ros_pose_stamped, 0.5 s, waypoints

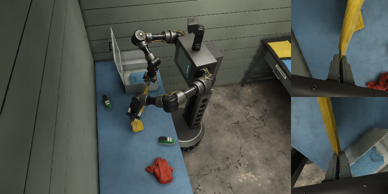R 406 -83 265, 14 -10 -99, 79 -59 17, 4. L 640 230 265, 14 -11 -98, -79 59 -17, 4. Base. Camera 830 1129 1772, -19 -57 -80, -95 31 0
right_pose: {position: {x: 0.4055, y: -0.0833, z: 0.2646}, orientation: {x: 0.891, y: 0.445, z: 0.038, w: 0.077}}
right_gripper: {position: 0.0036}
left_pose: {position: {x: 0.6395, y: 0.2295, z: 0.2647}, orientation: {x: -0.448, y: 0.890, z: -0.078, w: 0.038}}
left_gripper: {position: 0.0036}
base: {forward: 0.0000, left: 0.0000, turn_left: 0.000}

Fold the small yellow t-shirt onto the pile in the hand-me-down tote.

right_pose: {position: {x: 0.4355, y: -0.1057, z: 0.2277}, orientation: {x: 0.889, y: 0.442, z: 0.055, w: 0.109}}
right_gripper: {position: 0.0007}
left_pose: {position: {x: 0.6691, y: 0.2081, z: 0.2276}, orientation: {x: -0.442, y: 0.888, z: -0.110, w: 0.057}}
left_gripper: {position: 0.0000}
base: {forward: 0.0001, left: 0.0000, turn_left: 0.000}
